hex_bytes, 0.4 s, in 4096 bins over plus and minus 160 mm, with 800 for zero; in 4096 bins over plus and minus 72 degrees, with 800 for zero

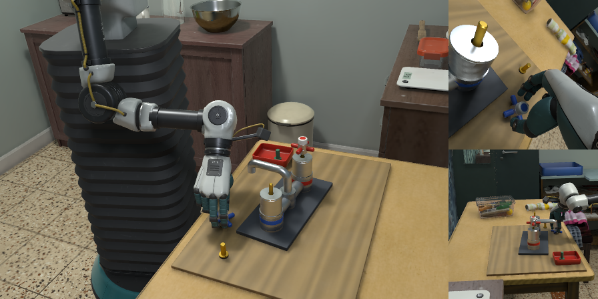R -47 645 818, -1 100 1, -19 1 -98, 41, tips 15 18 124, 24 74 125, 6 74 126, -10 41 66, -22 39 60. Base. Camera 682, -3 50 87, 100 7 0

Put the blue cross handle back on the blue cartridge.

7FF8008628017FE7FA9788018098007F97FE7FF80180B7FD8007FF813800800800800800800
